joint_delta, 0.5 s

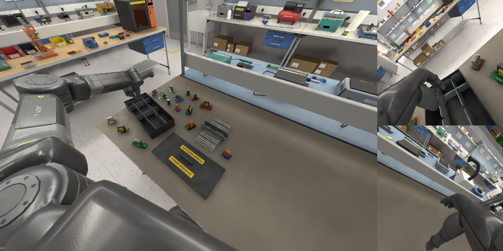R joints 137 84 -107 121 -104 95 -120, 381 -416 1175, 0 0 -100, 88 -48 0, 96, tips 15 -12 123, 21 106 124, 4 106 125, -13 107 122, -28 104 102. L joints 91 63 -110 73 53 -66 92, 531 583 928, 4 4 -100, -40 -92 -6, 12, tips 15 -33 125, 23 -61 126, 6 -60 125, -10 -40 64, -21 -39 59. Torso joints 334. Base. Head 23 49. Camera 70 31 1421, 59 26 -76, 40 -92 -1

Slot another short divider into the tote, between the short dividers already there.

R501500501500501501500500 L552526472735444487501498t500499500i500501500m500501500r500500501l500499499 B500500500
